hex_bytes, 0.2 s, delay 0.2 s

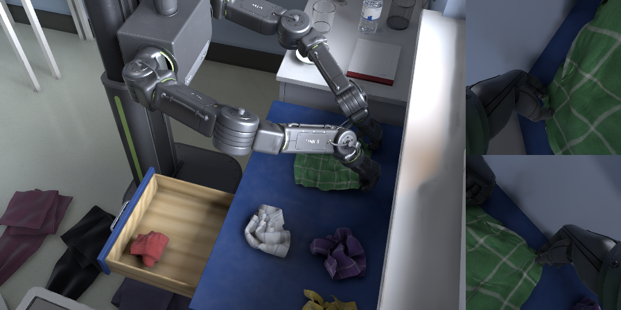R 341 1060 773, 0 100 0, 98 0 -19, 0, tips 12 33 106, 16 44 106, 5 42 107, -11 38 102, -23 40 91. L 378 1091 940, -7 97 24, -94 -15 32, 28, tips 13 -19 105, 18 -60 105, 3 -59 105, -11 -60 102, -23 -62 92. Base. Camera 1217, -2 77 64, 100 3 0

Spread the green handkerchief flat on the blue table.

800800800800800800FFF8008008008008008008008008008008008008008008007AA7EE810800800800A7D800800800800800800800800800800800800800800800800800800
